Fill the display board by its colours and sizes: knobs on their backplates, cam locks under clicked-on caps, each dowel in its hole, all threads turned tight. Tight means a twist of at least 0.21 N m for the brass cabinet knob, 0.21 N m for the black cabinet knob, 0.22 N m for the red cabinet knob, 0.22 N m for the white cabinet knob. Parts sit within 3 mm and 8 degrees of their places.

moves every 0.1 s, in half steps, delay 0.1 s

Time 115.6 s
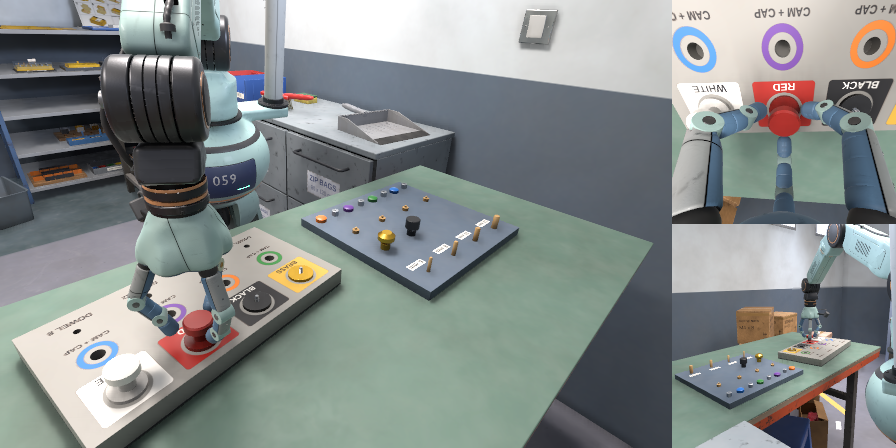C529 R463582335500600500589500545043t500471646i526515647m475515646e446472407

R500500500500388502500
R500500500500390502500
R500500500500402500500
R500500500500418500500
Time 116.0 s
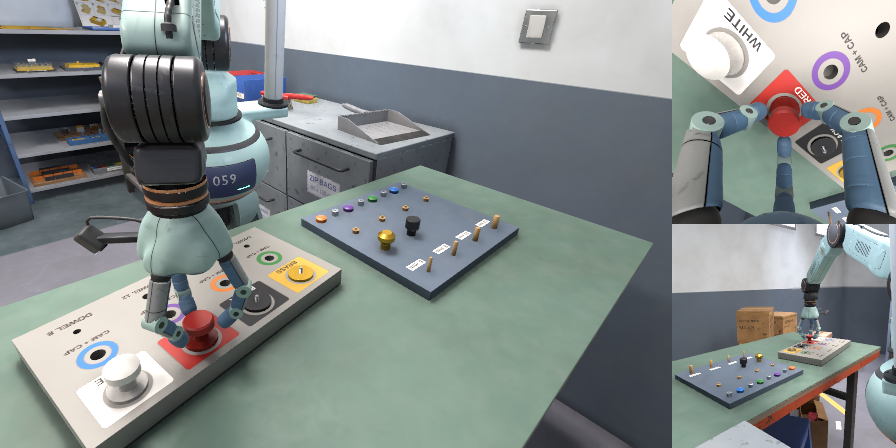C529 R463582335500600500526500597043t500471646i526515647m475515646e446472407

R500500500500452500500
R500500500500484500500
hold
hold
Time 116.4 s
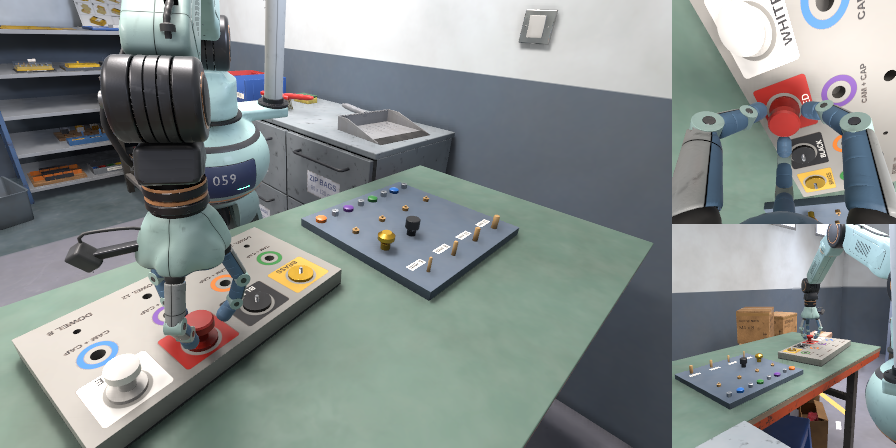C529 R463582335500600500497500600043t500471646i526515647m475515646e446472407

Rt500504501i495497500m503498501
hold
Rt500504500i495497499m504498500
Rt500506500i495497500m505497500
Rt500506500i499500500m505497500
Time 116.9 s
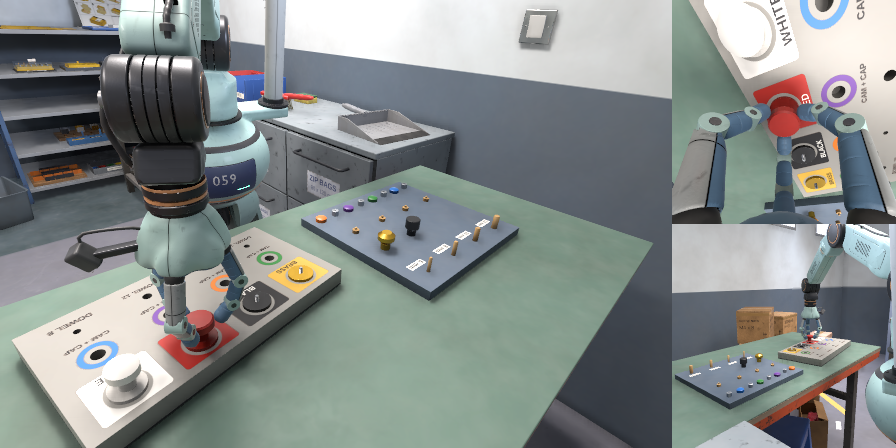C529 R463582335500600500497500600034t500475647i521512647m478513647e446472407

Rt500501499i498499499m502499499
Rt500515492i480488489m519488489
Rt500528484i465480475m534480475
hold
hold
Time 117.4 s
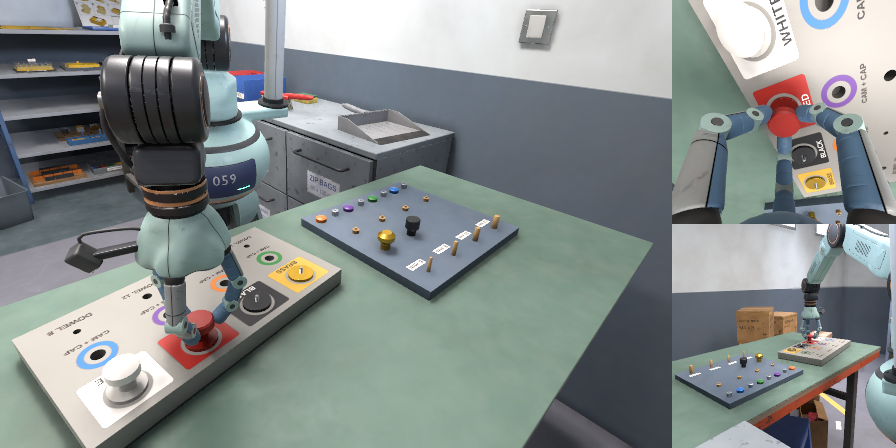C529 R463583335500600500497500600029t500478646i519511646m480512646e446472407

R500498500500518500500
R500498502500552500500t500527485i467481476m533480476
R500498502500582500500t500528484i466480474m534479475
R500498500500598500500i465480473m534479474
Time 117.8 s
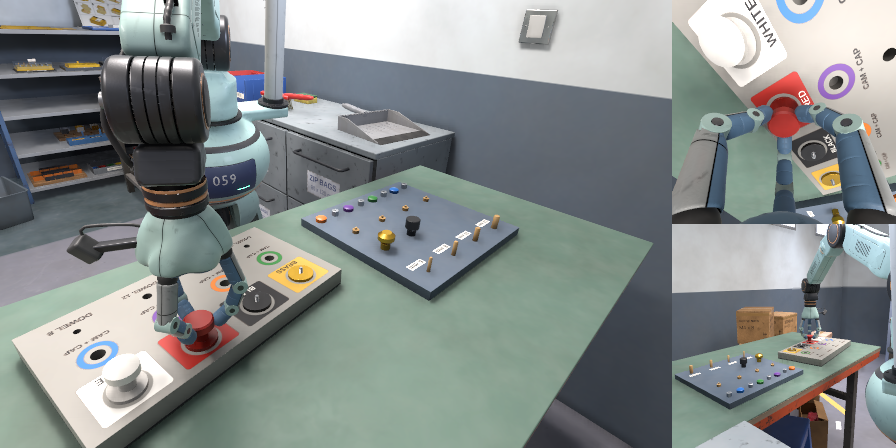C529 R463583335500600500523500597029t500478646i519511646m480512646e446472407

R500498500500608500500t500530481i463479470m536478471
R500498500500612498500t500533478i460478465m539476466
R500498500498614498500t500535476i458476461m541475462
R502498500500612500500t500535477i458476462
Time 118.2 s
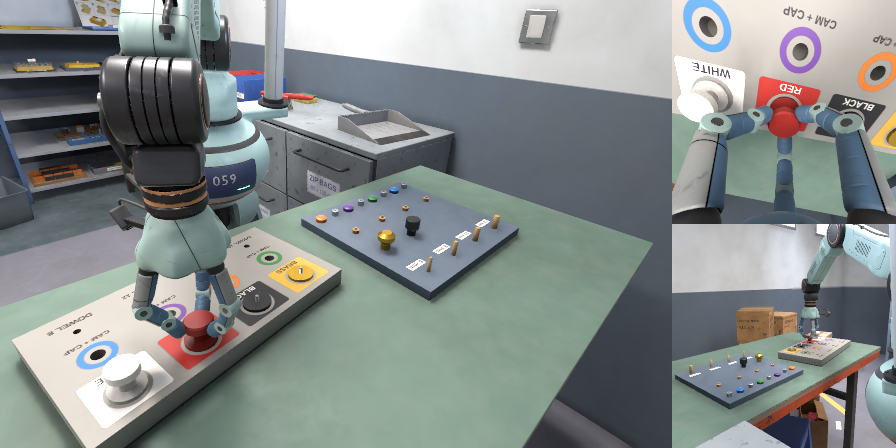C529 R463583335500600500581500559028t500478645i519511646m481512646e446473407

R502498500500610500500
R502498500500612500500
R500498500500612500500
R500498500498612500500
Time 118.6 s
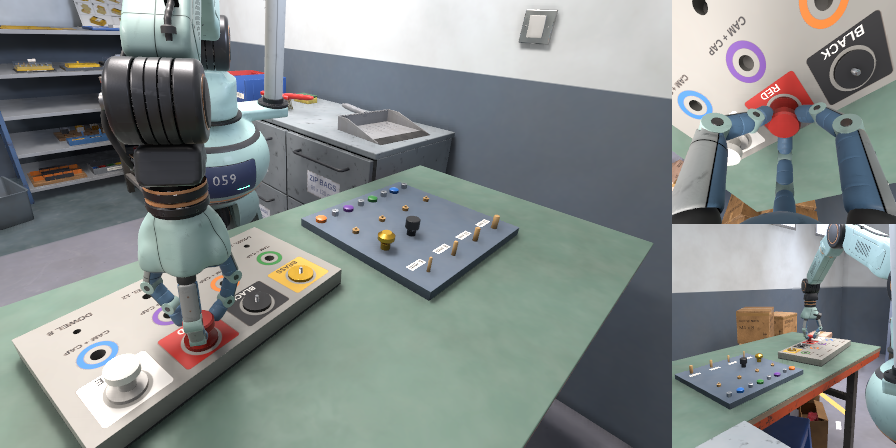C529 R463583335500600501595500469028t500479645i519511646m481513646e446473407

R500498500498612500500
R500498498500610498500
R500498498500612498500
R500498498500612500500
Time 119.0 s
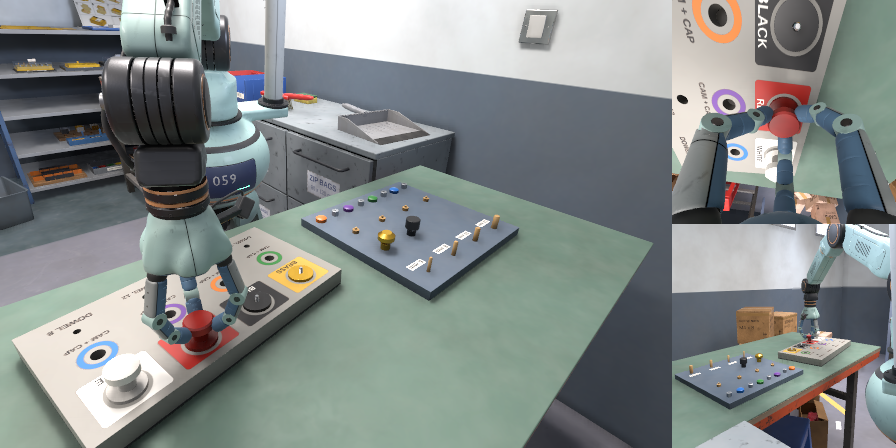C529 R463583335500600500540500408028t500479645i519511646m481513646e446473407

R500500500500612500500
R500500500498612500500
R498500500498612500500
R498500500500610500500
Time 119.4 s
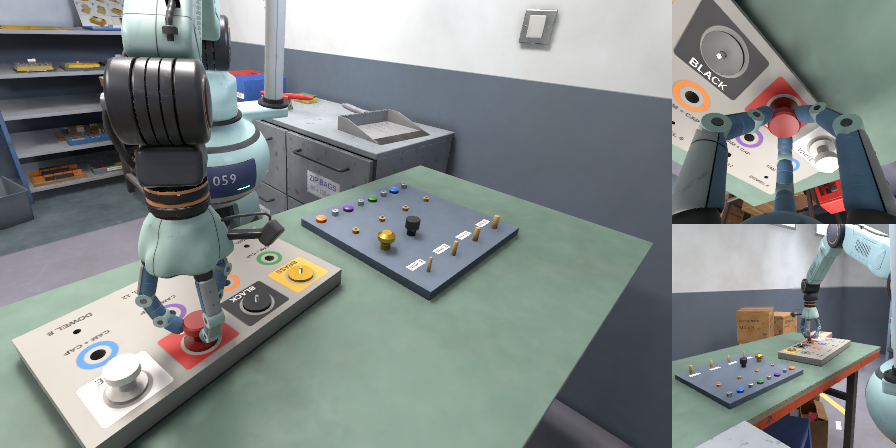C529 R463583335500600500457500410028t500479645i519511646m481513646e446473407

R498500500500612498500
R498500500500612498500
R498500500500612500500
R498500500500612500500i457478461m540473463
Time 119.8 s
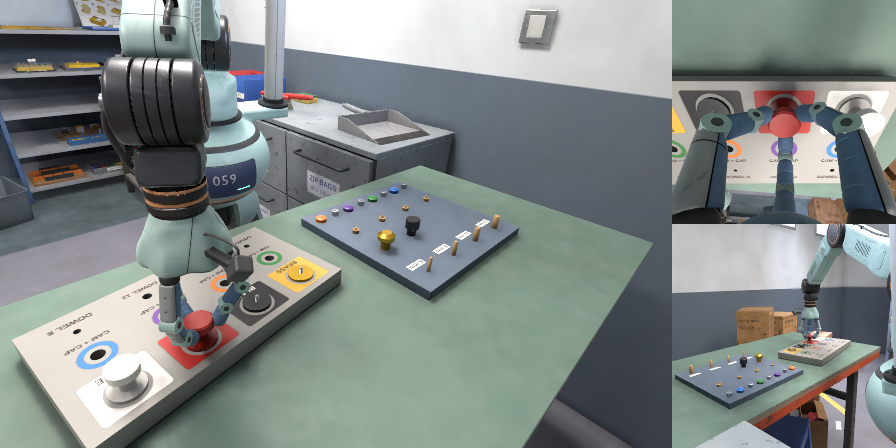C529 R463583335500600500404500471028t500479645i520510646m482513645e446472407

R500500500500606500500
R500500500500594500500
R498500500500568500500i455480462m537471464
R498500498500534500500
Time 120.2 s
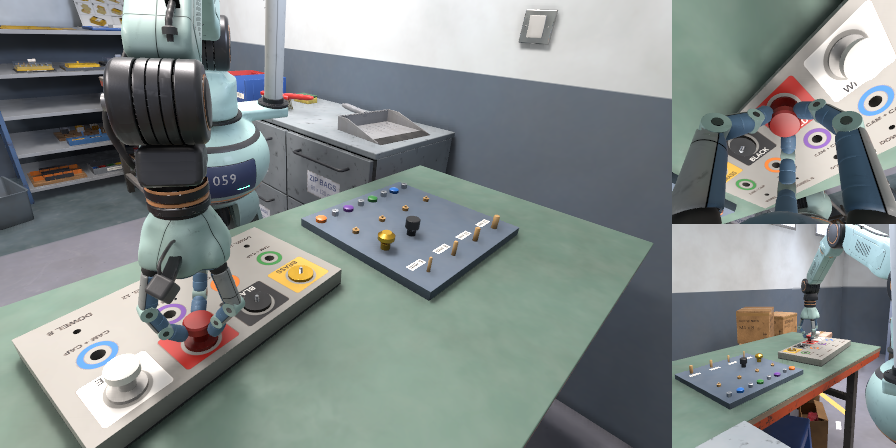C529 R463583336500600500410500543028t500479645i522507646m485516645e446473407

Ri452485461m533468465
hold
Rm533467464
R498498498500494500500t500519491i471489484m521481485
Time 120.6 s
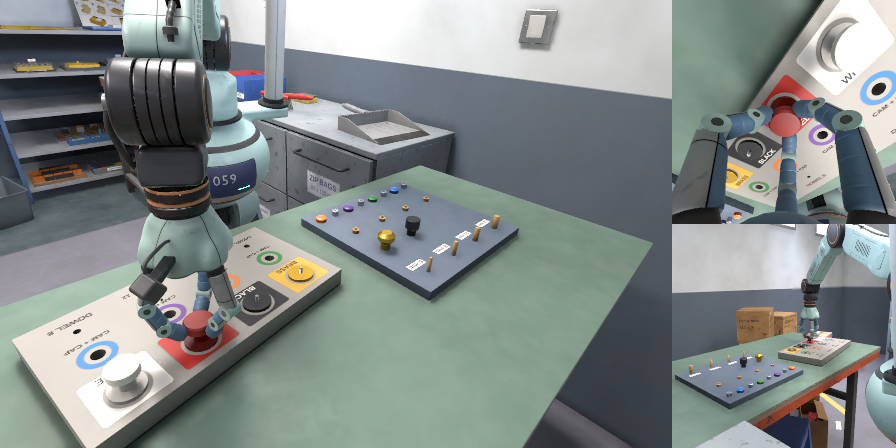C529 R463583336500600500413500550028t500479645i523506646m485516645e446473407

R498498498500482500500t500501500i500499500m501500500
R498500498500480500500t500498500i502501500m499501500
Rt500497500i503501500m497502500
R498490498500492500500t500493500i505505500m493502500
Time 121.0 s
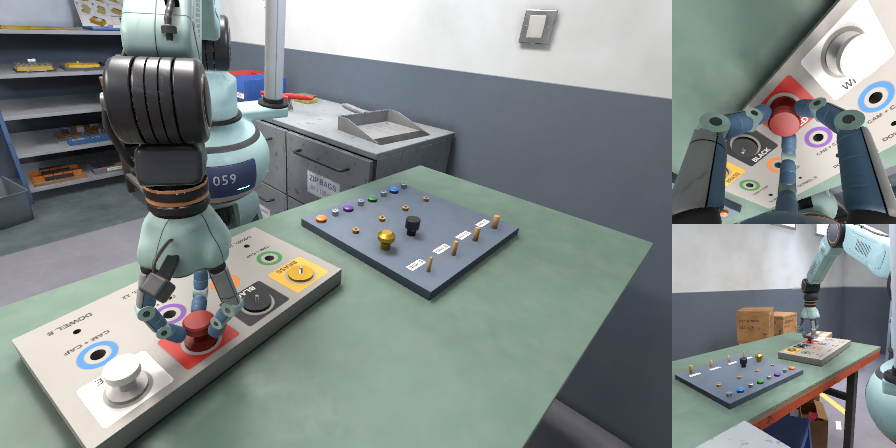C529 R463583335500600500409500540033t500476646i525507646m483517646e446472407

R500472500500486500500t500492500i504507500m491501500
R498458496500476500500t500495500i502506500m492499500
R493454491500466502500i500504500
R480460474500462502500m498498501
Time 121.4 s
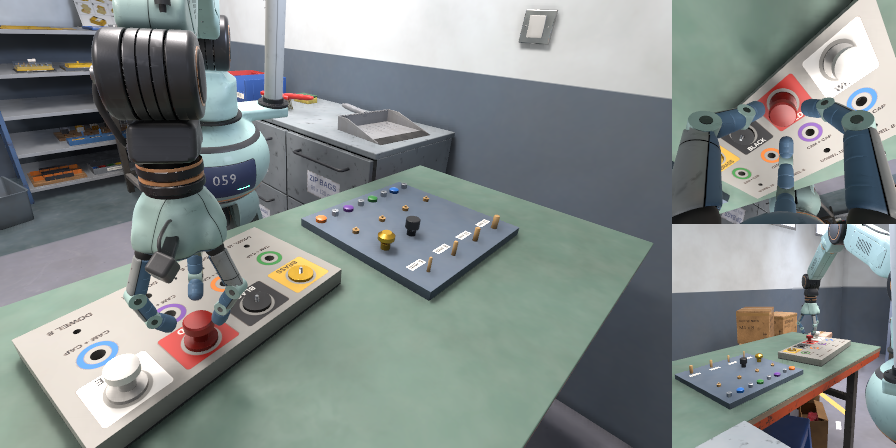C529 R462576335500600500404500527047t500468646i528514646m474517646e446470408

R464472453502460500500
R453490440502460500500
R450506434500460500500i500501500
R459522445500460500500
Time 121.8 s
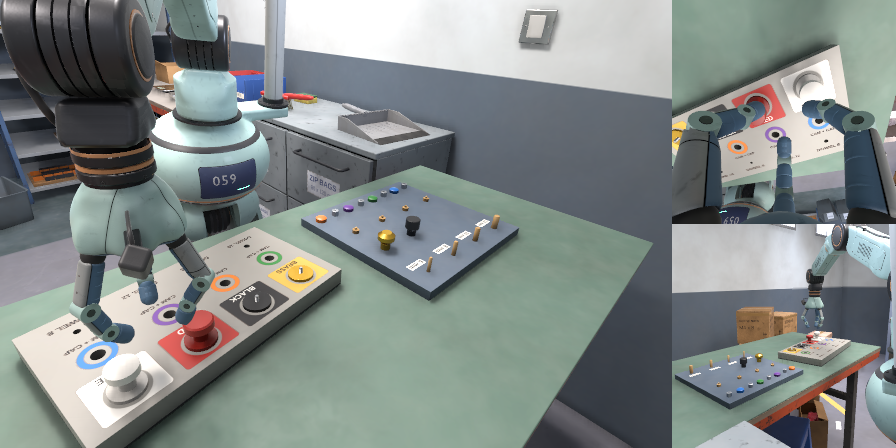C529 R454571324500600500400500497047t500468646i528515646m473516647e442474404

R475536466500460500500
R489544485498464500500
R495544494498472500500
R500532498498482500500
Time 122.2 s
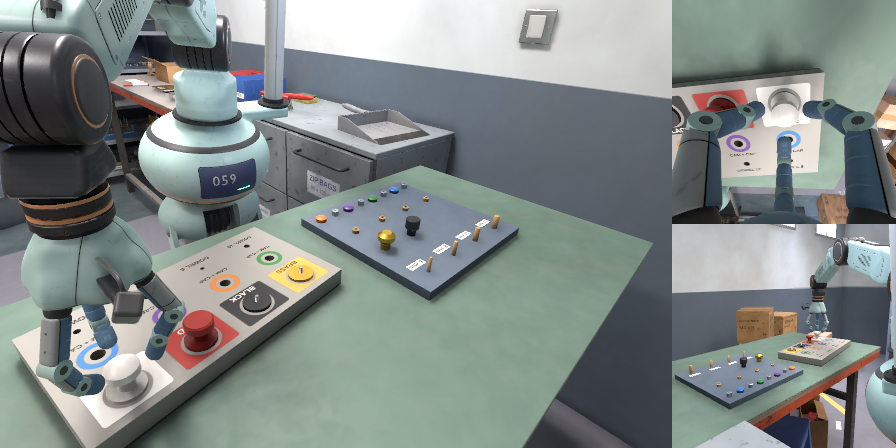C529 R449578318500600501404500471047t500468646i528516646m473516647e438487399

R500514500
hold
hold
hold
